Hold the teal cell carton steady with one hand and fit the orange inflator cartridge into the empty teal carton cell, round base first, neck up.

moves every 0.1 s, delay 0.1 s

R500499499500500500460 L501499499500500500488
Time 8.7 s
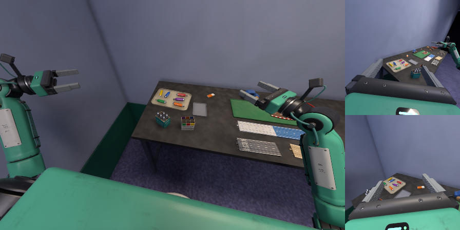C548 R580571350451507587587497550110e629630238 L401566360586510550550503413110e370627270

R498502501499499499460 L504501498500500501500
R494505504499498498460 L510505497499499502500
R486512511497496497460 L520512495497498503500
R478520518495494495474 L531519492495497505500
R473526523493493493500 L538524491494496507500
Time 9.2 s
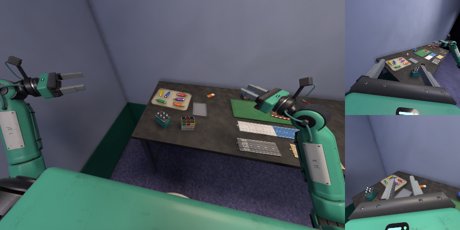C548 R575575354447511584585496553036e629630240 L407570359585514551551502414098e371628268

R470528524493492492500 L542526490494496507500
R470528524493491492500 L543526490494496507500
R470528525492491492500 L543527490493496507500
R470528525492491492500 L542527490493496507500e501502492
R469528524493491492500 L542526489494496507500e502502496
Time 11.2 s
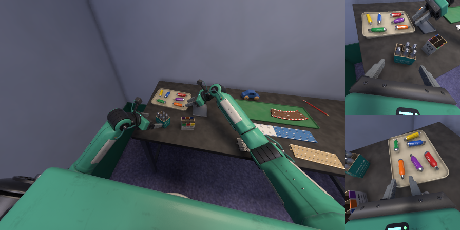C548 R523632393431567527536500593036e596616294 L475627351549568554574500433098e389641271

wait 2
R500499499
hold
R500498498
hold
L500498498
hold
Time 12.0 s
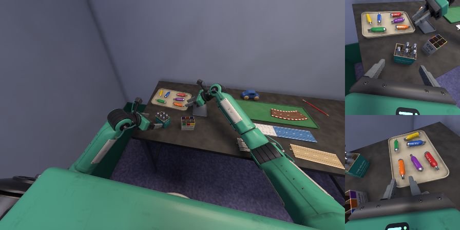C548 R523632393431567527536500593036e596616294 L475627351549568554574500433098e389641271

L500499499
R500499499500500500488 L501500500
R499501500 L504503501
R497504500 L508507503
R495507501 L512511507
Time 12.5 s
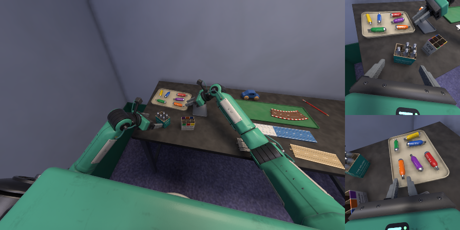C548 R522633393431567527536500593024e596616294 L476627351549568554574500432098e390641272

R494509501 L514514510
R493510502 L514516511
R493510502 L513515511
R495508501 L511512510
R497506500e492504500 L508510508
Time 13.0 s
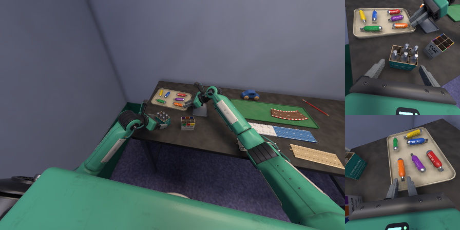C548 R519638394431567527536500593024e593617295 L482635356549568554574500432098e395644273

R497503500 L506507505
R498502499 L503503502
hold
L501500499
R500499499
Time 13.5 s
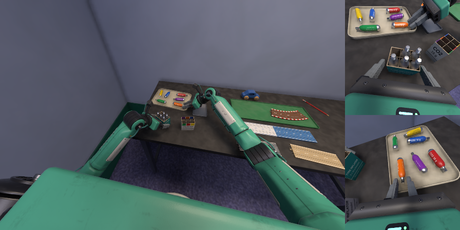C548 R518640395431567527536500593024e591619294 L485638359549568554574500432098e398645274

hold
R500499499500500500476 L500499500500500500471
hold
L500498499
hold
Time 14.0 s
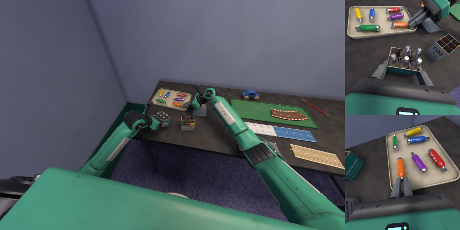C548 R518640395431567527536500593008e591619295 L485639359549568554574500432073e398645274

hold
L500498499501500500495
hold
hold
R500491499
